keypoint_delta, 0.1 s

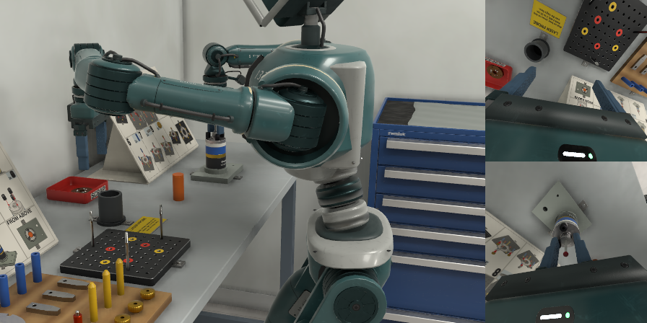R -74 429 1796, 0 100 1, 70 0 -71, 28. L -318 383 1343, 0 100 0, -10 0 -99, 110. Base. Camera 570, 0 28 96, 100 -1 0

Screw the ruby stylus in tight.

R500500500489500482512500518 L500500500
